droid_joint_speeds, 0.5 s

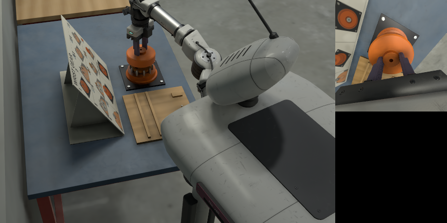R joints 33 105 -85 47 -82 104 -9, 896 -101 133, 0 1 -100, 41 -91 -1, 39. Torso joints 551. Base. Camera -440 595 1208, 62 -38 -68, -51 -86 2

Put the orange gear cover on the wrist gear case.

[0.01, -0.03, -0.02, 0.03, -0.01, -0.03, 0.01, 0.73, 0.000, 0.000, 0.000, 0.000]
